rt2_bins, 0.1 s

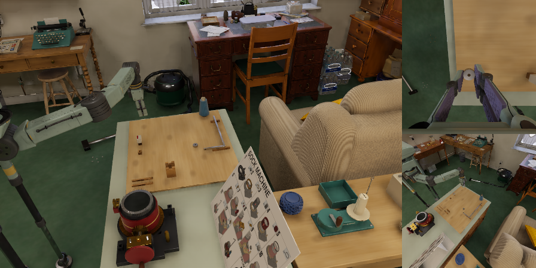R 724 396 87, 7 0 -100, -2 -100 -1, 22. Base. Camera 839 -1047 942, 10 80 -59, 98 -17 -5

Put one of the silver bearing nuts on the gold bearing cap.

0 128 112 137 129 121 128 254 128 128 128
